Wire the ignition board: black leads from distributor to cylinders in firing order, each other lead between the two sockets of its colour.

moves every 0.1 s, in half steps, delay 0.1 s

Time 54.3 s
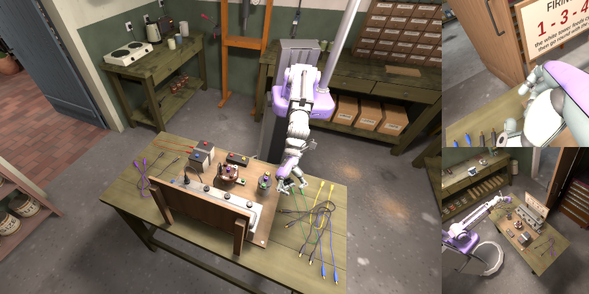C546 R565668348536566435408518466019t517521605i517575605m507536587r492532578l482532570e579634417

R505508502509524501500i501495500
R505512502510530503500t501504500i501495500
R510522503511534502500
R514532504511536500500t500499500i500499500
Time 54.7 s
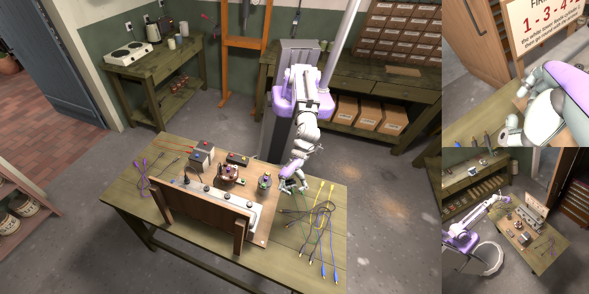C546 R565671349524571433403518484012t517526604i518569605m507536587r492532578l482532570e585634414

R518542504513536500500t500502499i500496499m500499498r500499499l501500500
R520550503515536499500t500499500i499500500m499500500r499500500l500500501
R520556503515534499500t500500499i500499500
R522558503513534500500t500501500i500501500m500500501
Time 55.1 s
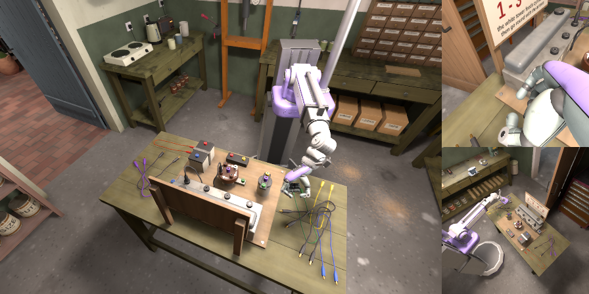C546 R569681349506577436402518513010t517527604i518567605m506536586r491531578l482532570e596639407

R524556502513534502500t500501500i500501500
R522556503513536502500r501500499
R520556502513536502500
R520554502513534502500
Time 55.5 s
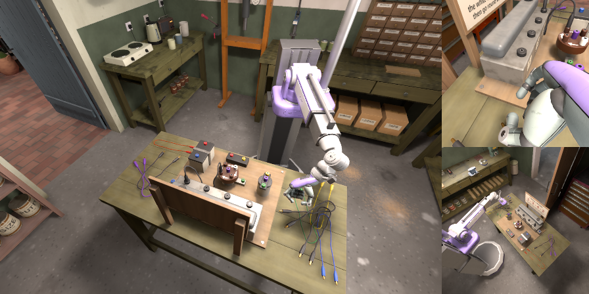C546 R573694350489582444409515539009t517528604i518568605m506536587r491532578l481532571e605647396

R520550502513534500500
R519548500511534500500
R516548498511536500500
R515546499513536500500
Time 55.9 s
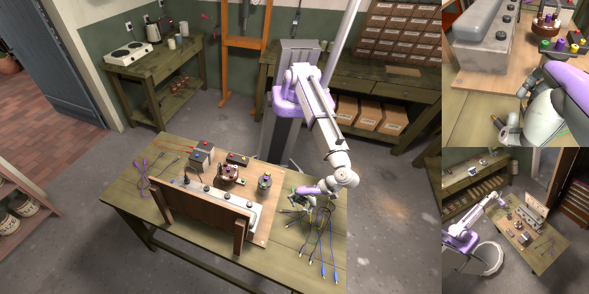C546 R577705350475586456423509563009t517528604i518568605m506536587r492532578l482532571e612657384

R513542500512534498500
R513542500512536498500
R510544499512534498500
R508548497510532499500
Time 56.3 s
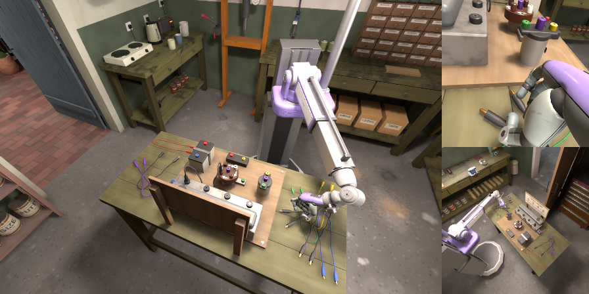C546 R580716351466590472442503582009t517528604i518568605m506536587r492532578l482532571e615665370

R502550499506520500500
R498548501504508499500
R497528503
R497508503
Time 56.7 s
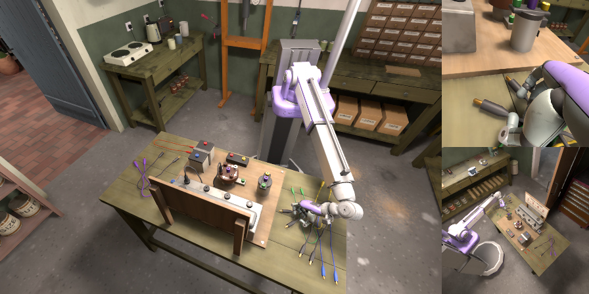C546 R581726350463591481453500588009t517528604i518568605m506536587r492532578l482532571e615676362

hold
hold
hold
R482506491500502500500
R467516484
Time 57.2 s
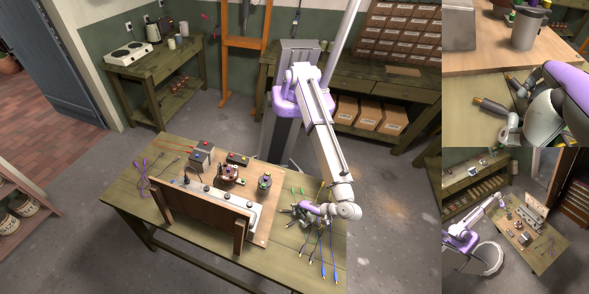C546 R581727350463591481453500588009t517528604i518568605m506536587r492532578l482532571e614677362

R469528483499502498500
R479532488499502498500
R488520496
R494506502
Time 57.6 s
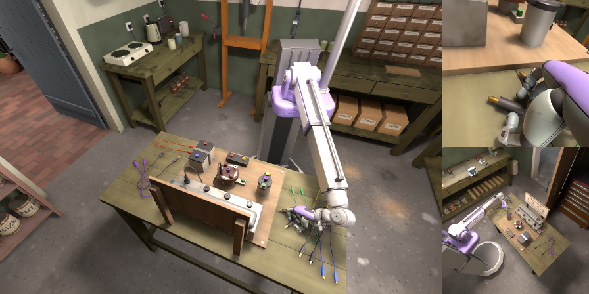C546 R575732347464591481455500589009t517528604i518568605m506536587r492532578l482532571e609681357

Rt500501500i500499500m500501501
Rt500505500i500496500
hold
Ri500496500
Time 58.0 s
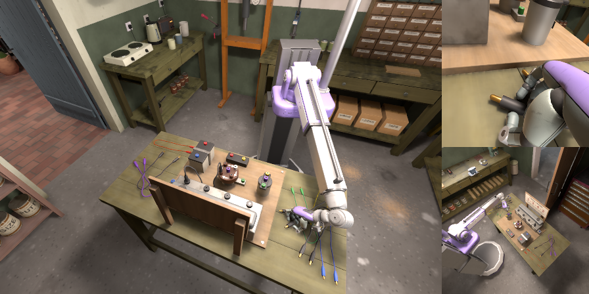C546 R574733347464591481455500589007t517529604i518566605m506536586r492532578l482532571e608682357

Rt500498500i500496500
Rt500497500i501495499
Ri501495499
Ri501495499
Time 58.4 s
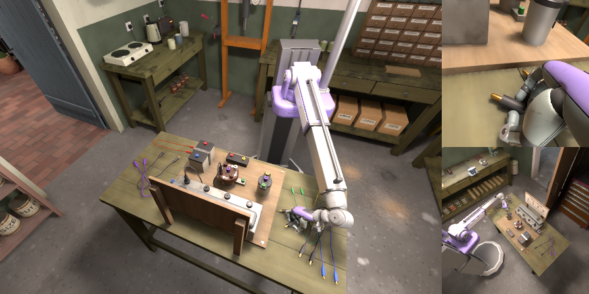C546 R574733347464591481455500589004t517530604i518561604m507536586r492532578l482532571e608682357

Rt500502500i500498499m500500501
Rt501507497i501495496m500499498r500499496l501500497
Rt501512495i502491493m500498496l502499496
Rt501511495i502489493m500498496r500499496
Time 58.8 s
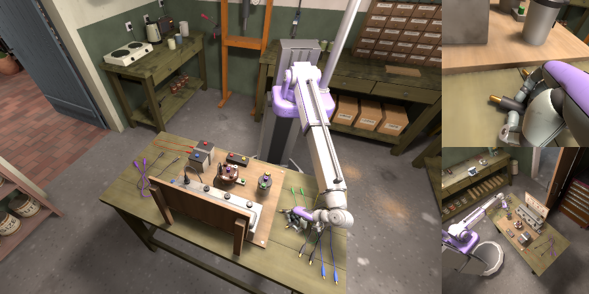C546 R574733347464591481455500589001t518531604i519558604m507536585r492532577l482532570e608682357

R499496503t500508496i502491494m500498496r500499496l502500496
R499482503t500506496i500492495m500499496r500499496l502500496
R501468502t499501498i497495498m500499496r500499496l501499496
R501462502i499494497m500499496r500499496l501499496
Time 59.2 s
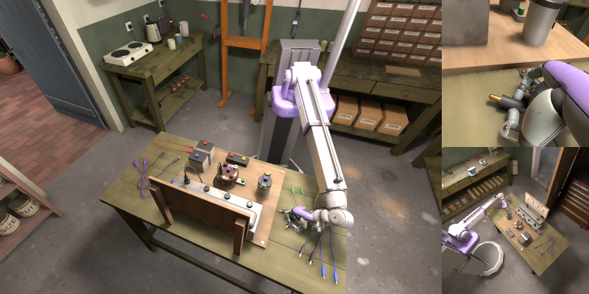C546 R574732347464591481455500589000t518534604i521559604m507533580r492530573l483531564e608681357

R501464502m500499496r500499496l501499496
R499476503t500502498m500499496r500499496
Rm500499496r500499496l500500498
Rm500500496r500500496l500501499
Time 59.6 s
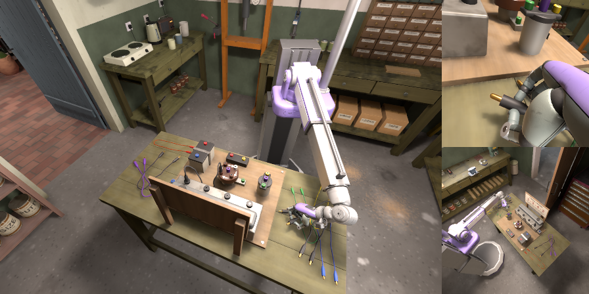C546 R575725347464591481455500589000t518533604i519559604m507532575r492529568l484530559e609675358

hold
R499494503
R499478503500498500500m500500499r499500497l500501499
R501456504501492502500
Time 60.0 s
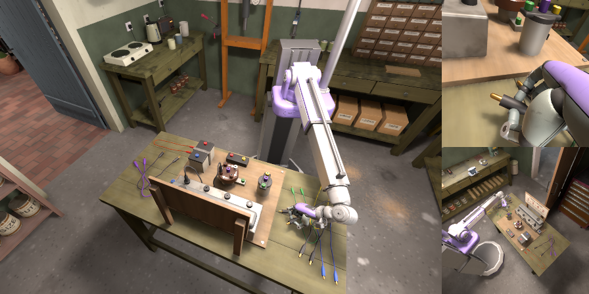C546 R574725347463591481455500589000t518533604i519559604m507532571r492529566l483530558e609675358

R505438509501480508500
R507428513500470513500
R507424514501468515500
R507424514502468516500
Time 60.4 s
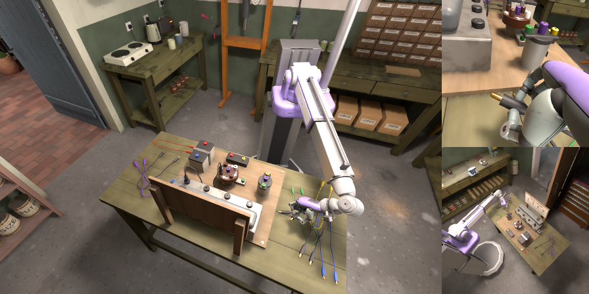C546 R576711348461589476441496580000t518533604i519559604m507532570r492529564l483531556e614663367

R507426514504466518500t500504497i501493496
R507424513505466520500t500505497i502491495
R505420515507468519500t500506496i502490494
R504418518509470518500t500507495i502489493
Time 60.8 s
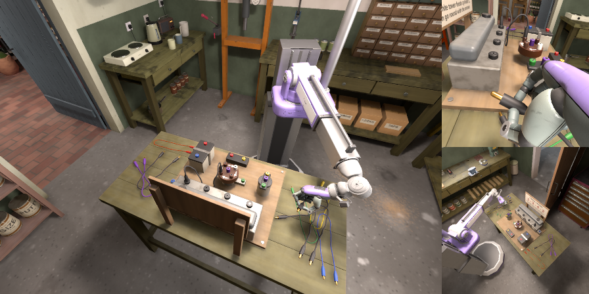C546 R577696350458585469425486565000t519533604i520559604m507532570r492529564l483531556e619656375

R503410520513470519500t500508494i501488492
R502404523515472518500
R499400526519474517500
R497396529521476516500i502488493
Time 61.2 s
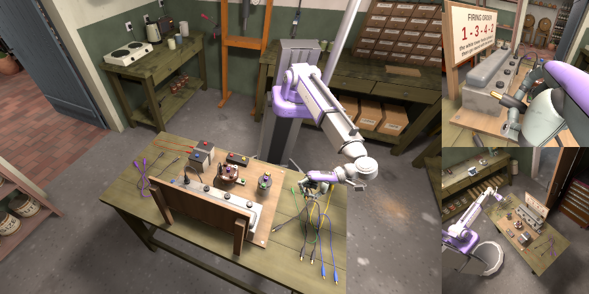C546 R578677354454582467416471545000t519534604i519559604m507532570r492529564l483531556e623645387

R495392529522478515500
R494394530522480515500
R492394530524484513500
R490396531523486511500
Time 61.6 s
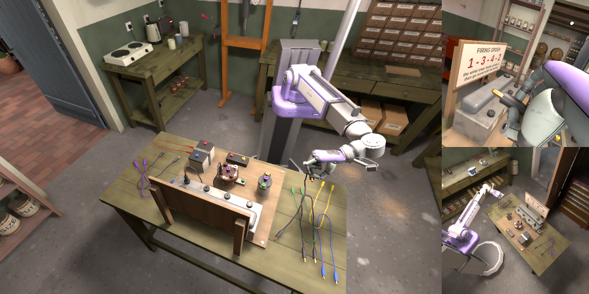C546 R577654360450582473414455524000t520534604i519559604m507532570r492529564l483531556e624629396

R490394531525488510500
R489394534527488510500
R489396534526490508500
R487398534526492508500
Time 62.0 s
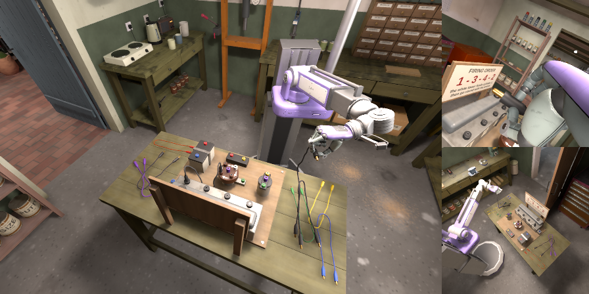C546 R576631367446583483416446505000t520534604i519559604m507532570r492529564l483531556e623611402

R484398538529492509500
R482404538531494510500t498508494i503488492
R479414541534498513500
R475428543536500513500
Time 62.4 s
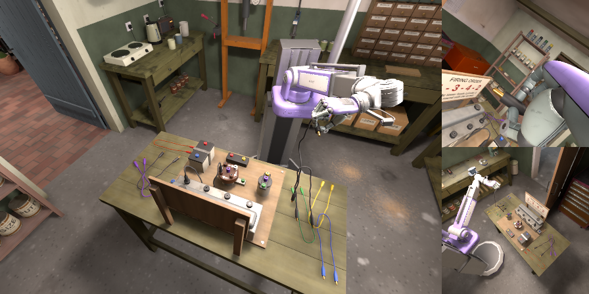C546 R572609376442581497419442488000t520534604i519559604m507532570r492529564l483531556e621594407

R470448542535502515500
R468468541533506516500
R467490539533510516500
R466510535532512518500
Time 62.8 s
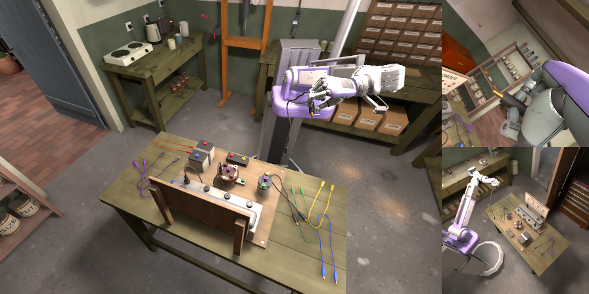C546 R566597385434573519425439474000t519534604i519559604m507532570r492529564l483531556e618588409

R463530534531514521500
R463546532528514520500t498507494
R462560530528516520500t497506495i502489493
R459568527528516520500t497507494i502488492
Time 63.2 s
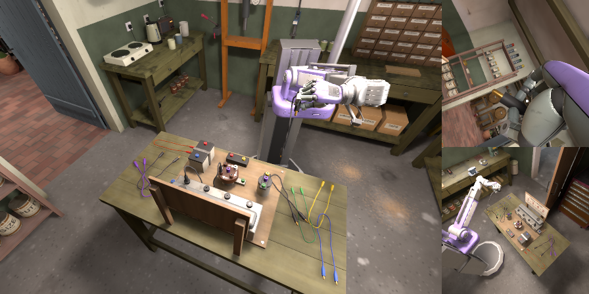C546 R559603393428556541431436466000t519534604i519559604m507532570r492529564l483531556e614599409

R455574524531516515500i503487492
R453578523531516510500
R447582519532516506500i498489493
R441586514532516501500
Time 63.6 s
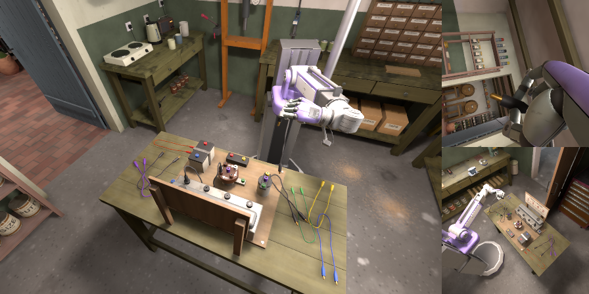C546 R549618399428535560435436459000t517535604i519559604m507532570r492529564l483531556e606620408

R438592509532518493500
R436590504527518486500
R435586497522518479500t503507495
R434584493520518474500
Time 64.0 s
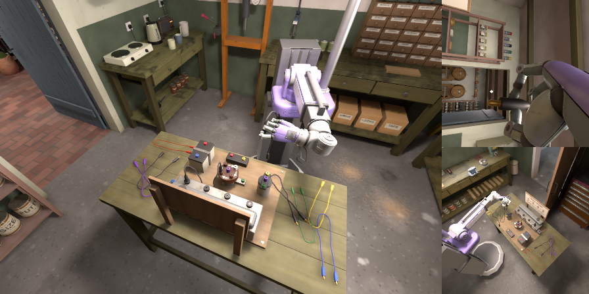C546 R537637402438521575428448455000t515535604i528558603m507532570r492529564l483531556e593638403

R435580491517518471500
R438576488513518470500
R438576488510518469500
R438576488510516467500t504506494i494489493
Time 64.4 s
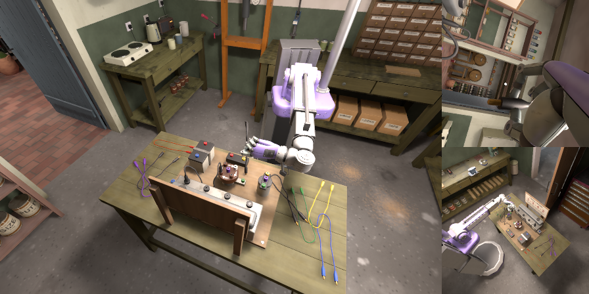C546 R523655400454520586413470460000t516536604i528558604m507532570r492529564l483531556e578648393

R439578490508516468500
R442578491506514470500i493488492
R460568501503508480500
R481550511501504491500
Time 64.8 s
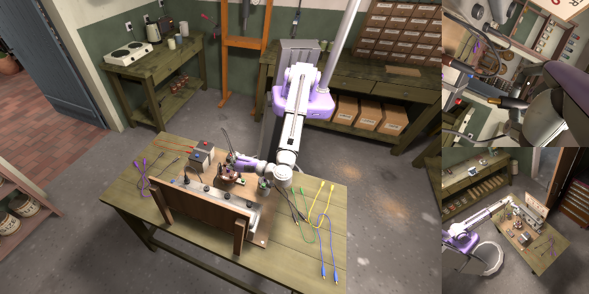C546 R511673398470523593404495471000t517536604i527559604m507532570r492529564l483531556e561656384

R495526510
R499506504t502505495i498489493m500500499
Rt502503496i498490494
R501498502t501500498i498494496
